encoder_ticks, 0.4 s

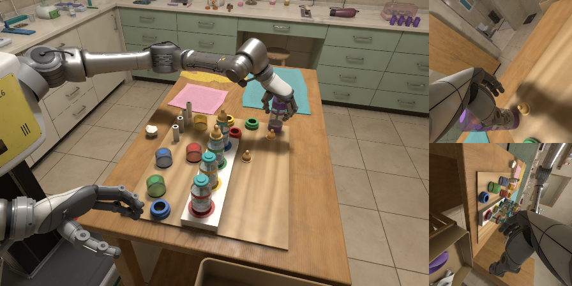R joints 72 81 -73 136 39 -27 -22, 619 -150 1052, 90 10 -42, -18 97 -16, 78, tips 11 4 134, 25 98 136, 6 98 135, -11 99 131. L joints 67 59 -49 72 59 -69 15, 819 462 981, 2 23 -97, -99 12 1, 49, tips 13 -18 134, 26 -83 135, 6 -84 135, -11 -43 71. Torso joints 626. Base. Camera 858 -357 1499, -24 73 -64, 94 33 2
2872,2969,1218,3601,2488,1737,1796,78,11,4,134,25,98,136,6,98,135,-11,99,131,2810,2721,1496,2870,2719,1260,2213,49,13,-18,134,26,-83,135,6,-84,135,-11,-43,71,626,0,0,2048

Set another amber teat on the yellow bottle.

2872,2969,1218,3601,2487,1737,1796,78,11,4,134,25,97,136,6,98,135,-11,99,131,2765,2710,1492,2878,2686,1302,2230,50,13,-18,134,26,-83,135,6,-84,135,-11,-44,70,626,0,0,2048
